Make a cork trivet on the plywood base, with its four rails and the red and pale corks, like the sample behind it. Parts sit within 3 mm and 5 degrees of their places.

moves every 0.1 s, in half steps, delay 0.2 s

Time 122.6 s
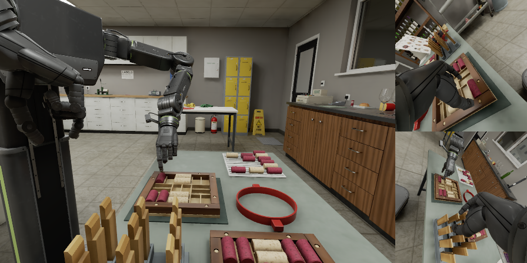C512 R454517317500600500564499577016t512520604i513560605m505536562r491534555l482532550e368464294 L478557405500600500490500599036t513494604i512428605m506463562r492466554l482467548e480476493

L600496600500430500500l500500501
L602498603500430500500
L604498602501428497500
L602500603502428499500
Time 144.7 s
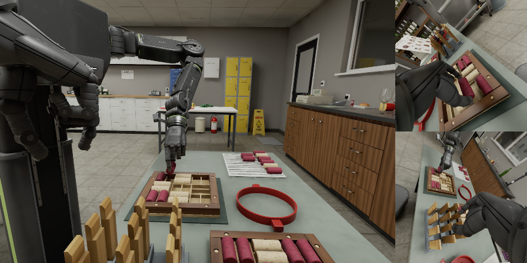C512 R465517304500600500564500576016t512520604i513560605m505536562r491534555l482532550e379464281 L480561399500600500502500600028t513489604i513432605m505463553r492465547l482465543e493469478

L498502501
hold
hold
hold
L499512503
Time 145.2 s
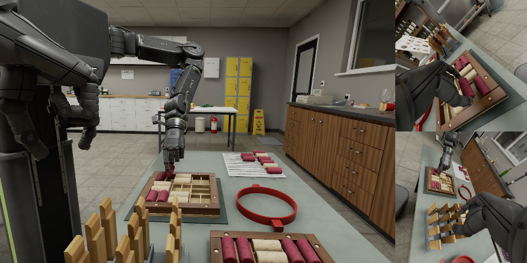C512 R465517304500600500564500576016t512520604i513560605m505536562r491534555l482532550e379464281 L480562399500600500502500600028t513489604i513432605m505463553r492465547l482465543e493470477

L499524503498498501500t501485498i500514498r499499500
L499528503t501486498i500513498
L499524503t501489499i500510499
L498514501500500500500t500496500i501503500r501500500
L498506501t500501500i501500500r501501500
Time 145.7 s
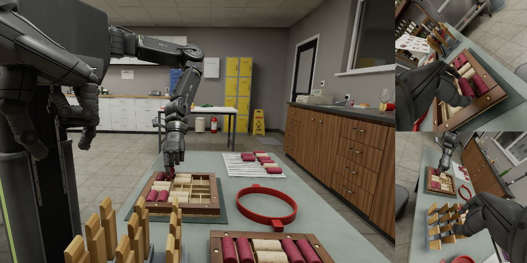C512 R465517304500600500564500576016t512520604i513560605m505536562r491534555l482532550e379464281 L480565399500600500502500600029t513489604i512432605m505463553r491464547l481464543e492473478

Lt500501500i501499500
Lt500502500i501498500
Lt500502500i500498500
Lt500503500i500497500
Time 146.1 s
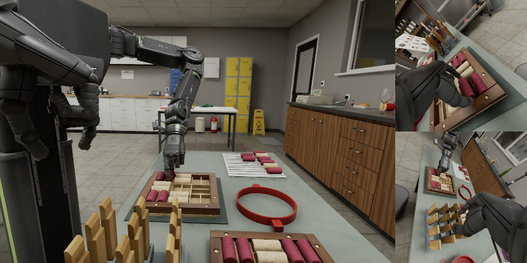C512 R465517304500600500564500576016t512520604i513560605m505536562r491534555l482532550e379464281 L480567399500600500502500600032t513491605i513430605m505463553r492465547l482464543e492474477

Lt500503500m500501503r500500501l500500501
Lm500501506r500501503l501503503
Lm500501506l500501503
L499496503m500500505r500501505l500501504
